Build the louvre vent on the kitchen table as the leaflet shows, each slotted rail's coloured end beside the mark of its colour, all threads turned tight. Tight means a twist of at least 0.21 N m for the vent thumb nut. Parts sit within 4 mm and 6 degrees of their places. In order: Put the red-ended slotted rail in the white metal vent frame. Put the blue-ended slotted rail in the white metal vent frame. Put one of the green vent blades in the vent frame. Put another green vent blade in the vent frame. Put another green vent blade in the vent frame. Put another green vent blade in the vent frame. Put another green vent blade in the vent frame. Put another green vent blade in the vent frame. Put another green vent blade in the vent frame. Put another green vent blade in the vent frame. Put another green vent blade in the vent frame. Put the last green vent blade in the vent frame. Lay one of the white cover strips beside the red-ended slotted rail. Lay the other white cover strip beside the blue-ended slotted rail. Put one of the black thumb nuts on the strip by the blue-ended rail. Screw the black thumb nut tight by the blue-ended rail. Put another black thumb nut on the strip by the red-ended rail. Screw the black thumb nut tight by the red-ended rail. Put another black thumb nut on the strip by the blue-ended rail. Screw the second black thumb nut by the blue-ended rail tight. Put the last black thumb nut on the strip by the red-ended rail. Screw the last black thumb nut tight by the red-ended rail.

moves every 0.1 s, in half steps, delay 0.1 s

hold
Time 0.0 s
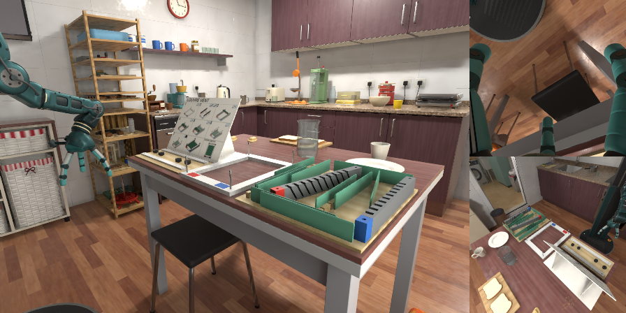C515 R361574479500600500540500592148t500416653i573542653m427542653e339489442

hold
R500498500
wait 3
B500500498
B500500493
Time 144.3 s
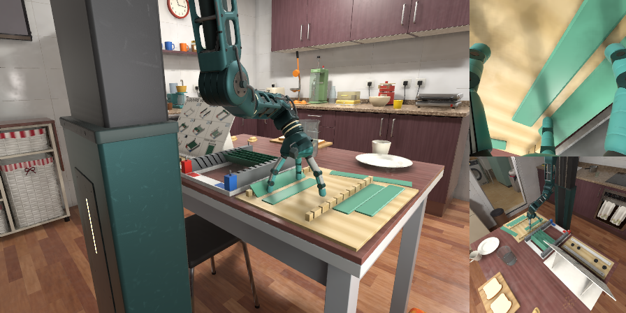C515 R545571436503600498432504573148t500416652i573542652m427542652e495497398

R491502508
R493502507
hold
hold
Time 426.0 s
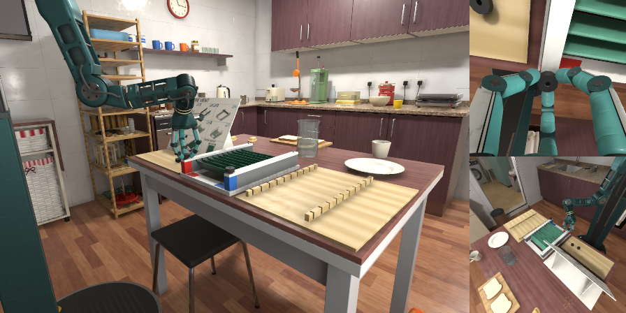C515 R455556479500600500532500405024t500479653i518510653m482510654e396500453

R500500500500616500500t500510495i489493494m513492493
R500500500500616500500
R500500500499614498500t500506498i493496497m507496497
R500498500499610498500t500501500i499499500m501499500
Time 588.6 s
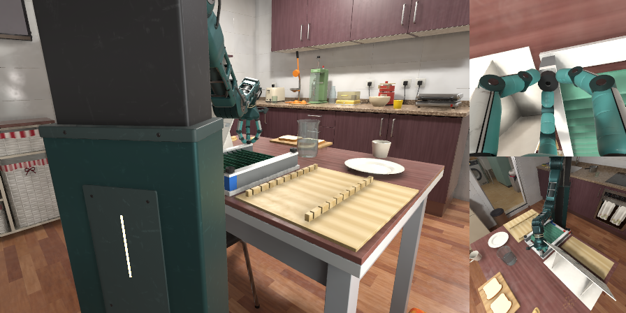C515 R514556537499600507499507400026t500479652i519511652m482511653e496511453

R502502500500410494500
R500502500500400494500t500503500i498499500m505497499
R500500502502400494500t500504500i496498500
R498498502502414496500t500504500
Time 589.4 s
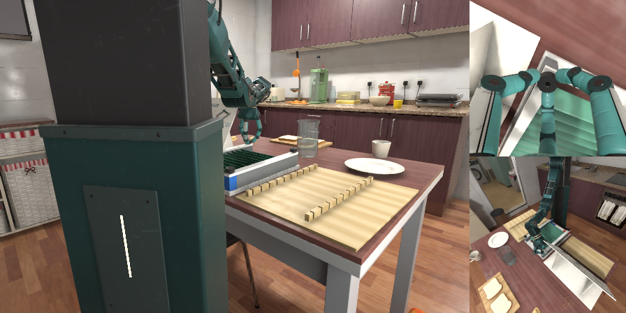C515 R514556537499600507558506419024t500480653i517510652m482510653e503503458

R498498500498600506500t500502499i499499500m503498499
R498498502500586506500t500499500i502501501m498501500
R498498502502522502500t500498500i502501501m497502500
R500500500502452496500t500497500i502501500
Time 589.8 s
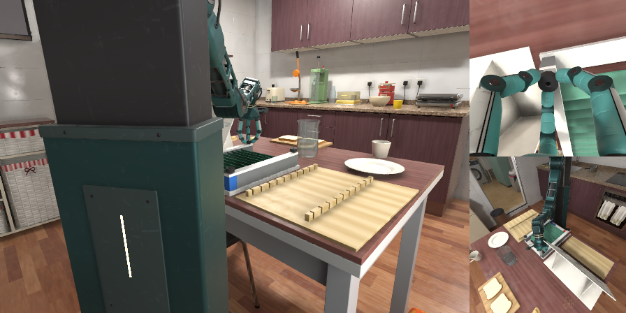C515 R514556537498600507499507400026t500480652i519511653m481511654e496511453

R502502498500410492500t500496500i502501500m497502500
R502500500502402494500t500503500i499499499m504498499
R500500502502400494500t500505500i499500500m506497499
R500498500502414496500t500505500
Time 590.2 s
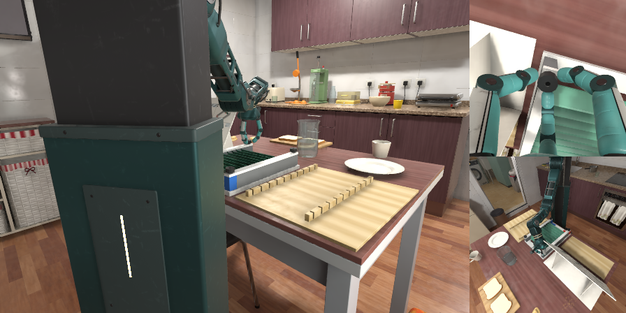C515 R514556537499600507555506417028t500478652i520511652m481511653e501506456

R500498500500478500500t500501500m502499499
R502500500498550504500t500503498i494497497m506496496
R502500500498590506500t500507496i490494495m511494494
R500498500500598506500t500506497i492495496m509495495
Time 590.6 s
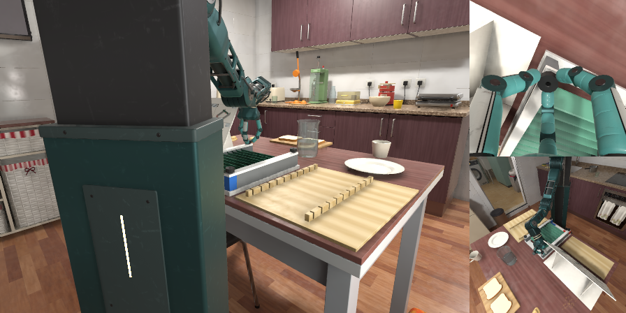C515 R514556537498600506557506418024t500480652i518510652m482510652e503503458

R500498500500600506500t500502500i499499500m502499500
R500498500500586504500t500499501i503502501m498501501
R500498500500522500500t500498501m498501501
R498500500500450496500t500497500i504502501m498501500
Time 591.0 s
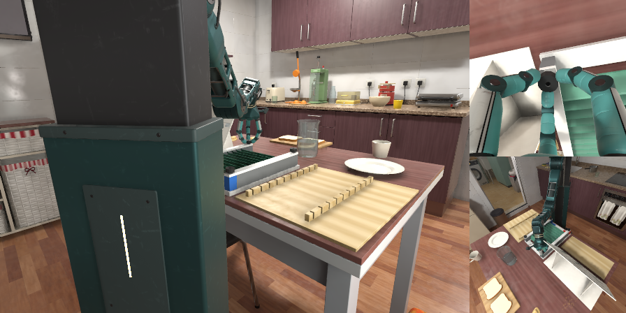C515 R514556537498600507499507400026t500480653i519511652m481511653e496511453

R500500500500410494500t500497500m497501500
R500500500502402494500t500505499i498499500m504498499
R500500500502400494500i495497500m506497500
R500500500502412496500
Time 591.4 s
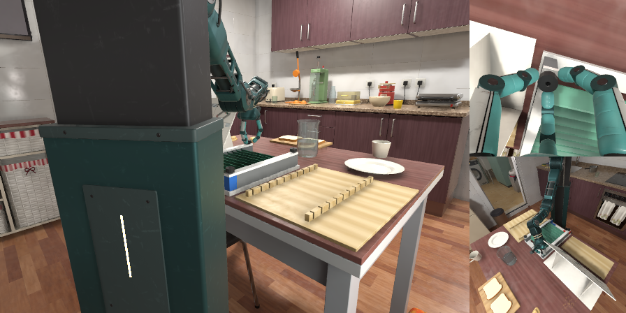C515 R514556537499600507556506417027t500479653i520512653m481511653e501506456

R500500500500478500500t500500499i495497500m500500499
R502500500500550504500t500503499i496498498m506497497
R500500500498590506500t500508497i493496496m510494495
R500500500498600508500t500507497m510494496
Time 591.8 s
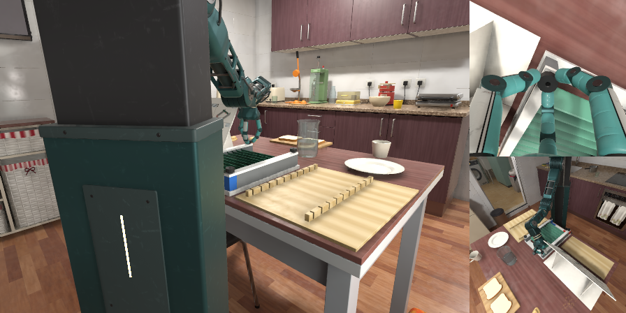C515 R514556537499600507557506418024t500480653i517510653m482510653e503503458

R500500500500600506500t500502499i498499499m503499499
R500500500500586504500t500499500i501501501m499501500
R498498500500522500500t500498500i502501501m498501500
R498500500500450496500t500497500i502501501m497501500
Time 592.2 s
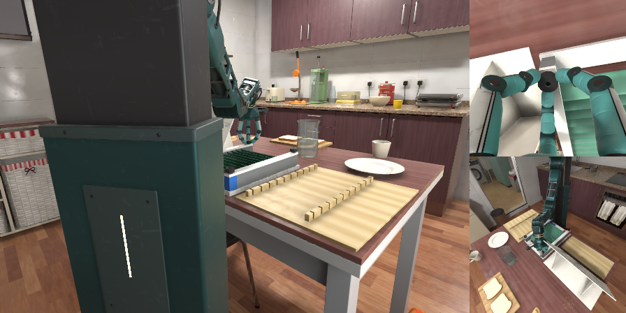C515 R514556537499600507499507400025t500480653i518510653m481511653e496511453

R500500500502410494500t500497500i502501500m497502500
R502500500502400494500t500504500i498499499m504498499
R500500500502400496500t500506500m506497499
R500498502502414496500i498499499
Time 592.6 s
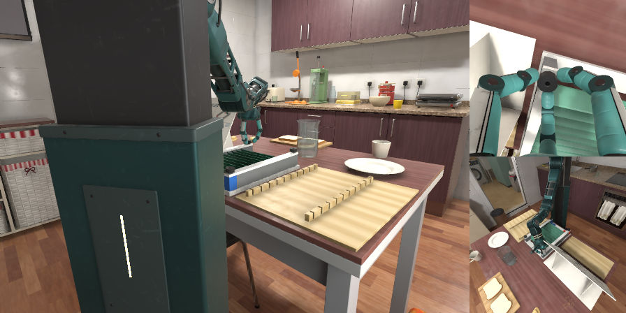C515 R514556536499600506556506417027t500479653i519511653m481511653e501507456

R500498500502478500500t500502499i497498499m502499499
R500500500500548504500t500505497i492496497m507496496
R500500500498590506500t500509495i488493494m512493493
R500500500498600506500t500507497i492496496m508495496
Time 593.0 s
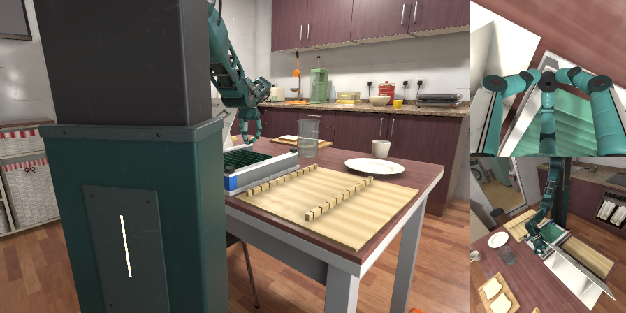C515 R514556537498600507557506418023t500481653i517510653m482510653e503503458

R500498500498600506500t500502499i498499499m502499499
R498498500500586506500t500499501i502501501m499501501
R498498500502522502500t500498501i502501501m498501501
R498500500502450496500t500497500i503501500m498501500
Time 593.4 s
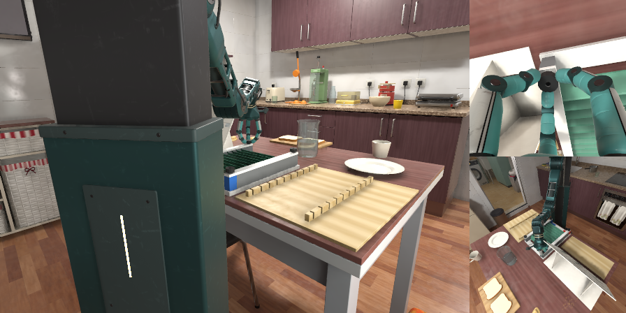C515 R514556537498600507499507400025t500480653i519511653m481511653e496511453

R500500500500410494500t500497500i502501500m497502500
R502500502502400494500t500506499i496498499m504498499
R502500502502400494500m505497499
R500500500502408494500t500507499
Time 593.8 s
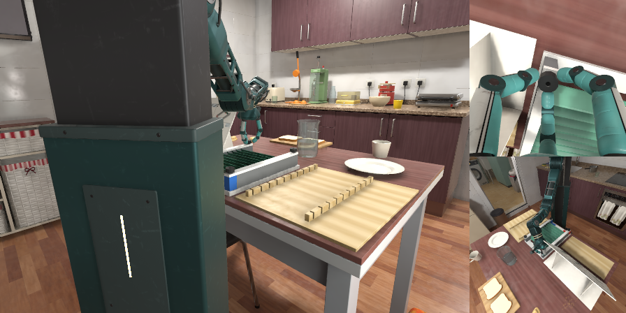C515 R514556537499600507556506417026t500480653i519511653m481511653e501506456

R500498498502440498500t500502499i498499499m502499499
Rt500506497i494496497m507496497
R500500500500496500500t500509495i489494494m511494494
Rt500511495i488493494m513493494
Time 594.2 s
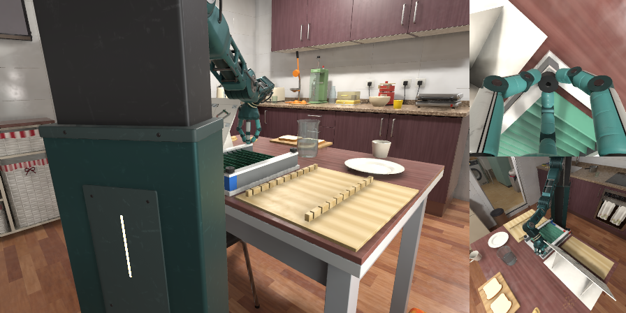C515 R514556537498600507581506442024t500481653i518510653m482511653e505497461

R500498500500506500500
R500498500500538502500
R502498500498574504500m512493494
R500498498498596506500
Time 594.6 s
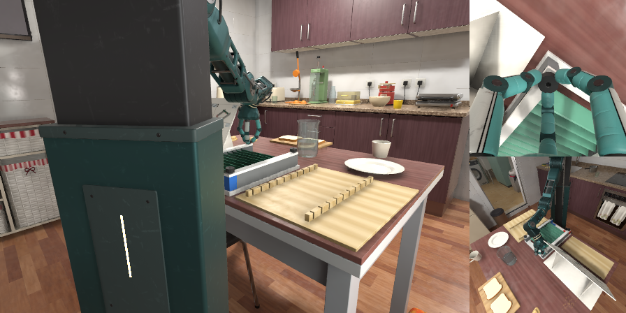C515 R514556537498600507570506429022t500482653i517510652m482510652e504499460

R500498498498600506500t500508497i491495496m509495496
R500498498500600506500t500503499i497498499m503498499
R500498500500586506500t500499500i501500500m499500500
R498498500500522500500i501501500m499501500
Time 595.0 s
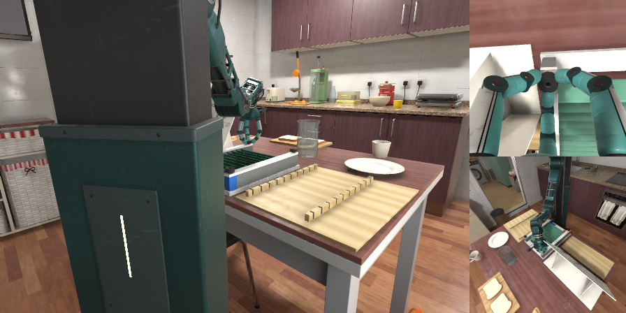C515 R515556537498600507509507401023t500481653i517510652m482511653e498510454

R498500500500450496500t500498500i502501500m499501500
R500500498502410494500t500498500i502501500m498501500
R502500500502402494500t500502500i499500500m503498500
R500500500502400494500t500502499m505497499
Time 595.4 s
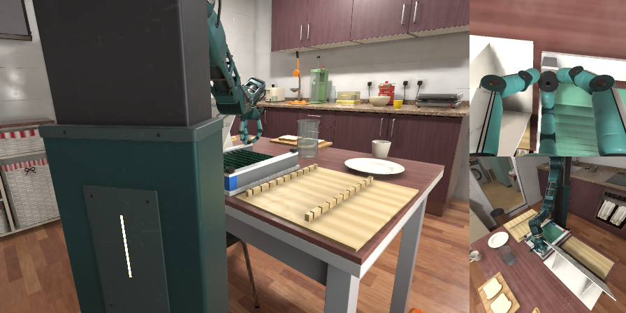C515 R514556537499600507540507409028t500479653i520511653m480512653e499508454

R500498502502412496500i499500500
R500498500502478500500t500504498i497498499
R502500500500550504500t500507497i492495496m507496496
R502502500498592506500t500510496i488493494m513493493
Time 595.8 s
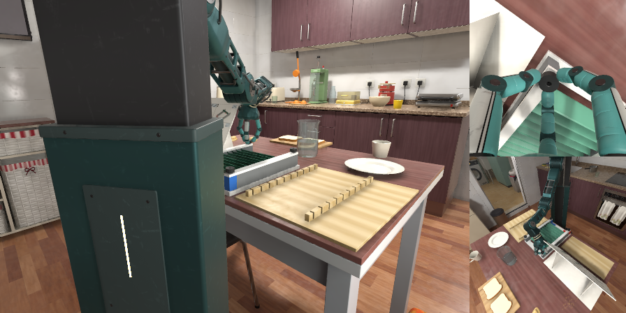C515 R514556537498600507574506433026t500480652i519511653m481511653e504500460

R502500500498600506500t500506498i492496497m509495496
R500500498498600506500t500502499i498499499m502499499
R500498498500586504500t500499500i502501501m499501501
R500500500500522500500t500498500i502501501m498501501
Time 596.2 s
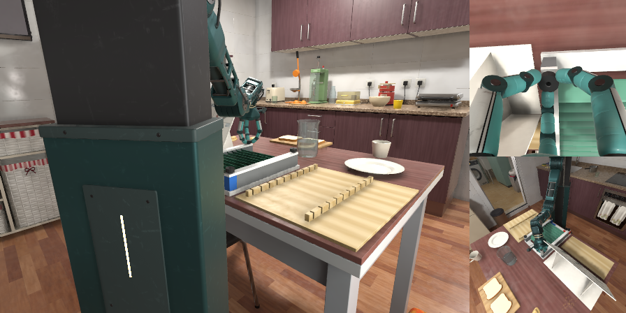C515 R514556537498600507509507401024t500481652i518511652m482510653e498510454

R500500498500450496500t500498500i503502500m498501500
R500500500500410494500t500497500m497501500
R500500500502400494500t500501500i497498500m505497499
R500500502502400496500t500501500
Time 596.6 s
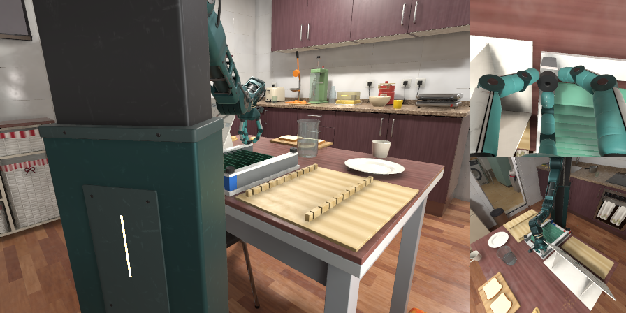C515 R514556537499600506540506409030t500478653i521512652m480512653e499509454

R500498500502414496500t500501500
R500498500502480500500m501499499
R502498502500550504500t500504499i495497498m507496497
R500500500498590506500t500507497i491495495m511494494
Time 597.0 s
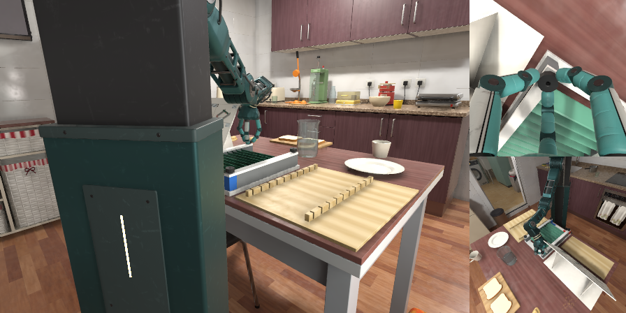C515 R514556536498600507569506428026t500479653i518511653m482511654e504500459

R498500500498598506500i492495496m510494495
R498500500498598506500t500502499i498499499m503498499
R500498502500586506500t500498501i502501501m499501501
R500498502502522500500t500497501i502501501m498501501
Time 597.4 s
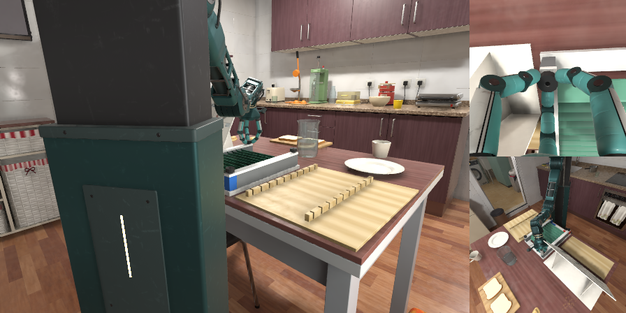C515 R514556536498600506509506401024t500480652i518510653m482510653e498510454

R498500500502450496500t500497500i503502500m498501500
R500500500500410494500t500497500m498501500
R502500500502402494500t500504499i495497499m506497498
R502500500502402494500t500506500m507496499
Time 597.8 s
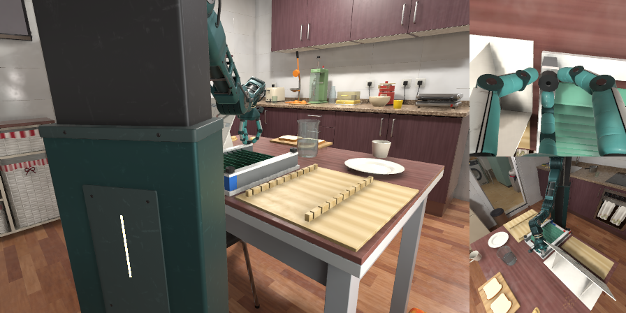C515 R514556537499600507540507409030t500476653i520512653m480512654e499509454

R500500500502412494500
R500498502500476498500t500501499i498499499m503498498
R500500502500548504500t500504497i493496496m508495495
R500500500498592506500t500507496i489494494m513493493
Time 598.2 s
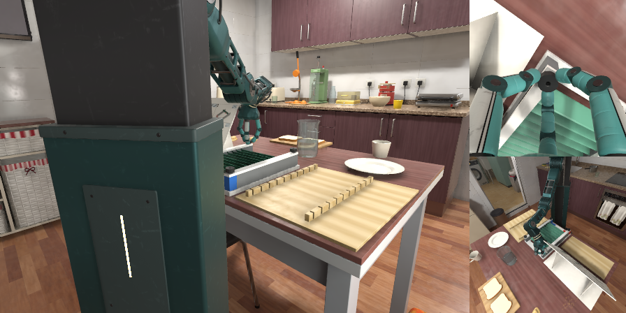C515 R514556537499600506570505429024t500480653i518510653m482510654e504500460

R500498500498600508500t500506498i491495496m511494495
R500498500500600506500t500502500i498499499m503498499
R500498500500586504500t500499501i501501501m499501501
R498498500500522500500t500498500i502501500m498501500
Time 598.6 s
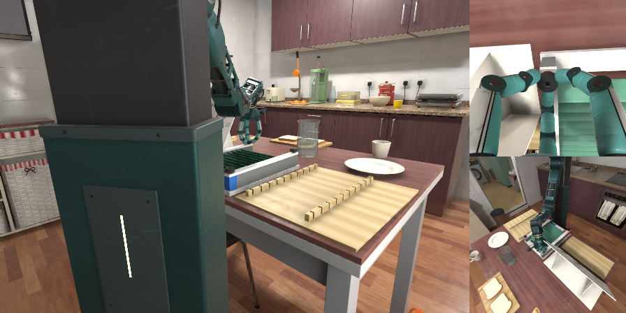C515 R514556536498600507509507401024t500480653i517510652m482510654e498510454

R498500500500450496500t500497500i502501500m498501500
R500502500502410494500t500497500i502501500m497502500
R502500502502400494500t500504500i499499500m505497499
R500500500502400496500t500506500m507496499
